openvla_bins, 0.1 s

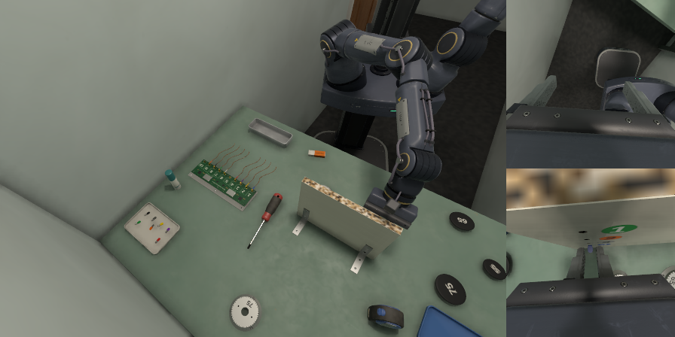R 326 179 695, -22 83 51, -81 -45 39, 18. L 766 -285 590, 8 57 82, -97 -15 20, 110. Base. Camera 770, -8 -57 -82

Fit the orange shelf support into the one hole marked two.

128 128 128 128 128 128 41 128 128 128 128 128 128 255 128 128 128
